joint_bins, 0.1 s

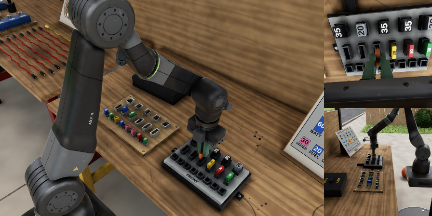R joints 12 32 96 0 52 -11, 478 -155 95, 0 0 -100, -1 -100 0, 8. Torso joints 449. Base. Camera -56 -493 795, 55 54 -64, 70 -72 -1

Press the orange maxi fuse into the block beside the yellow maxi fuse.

128 128 128 128 128 128 0 128 128 128 128
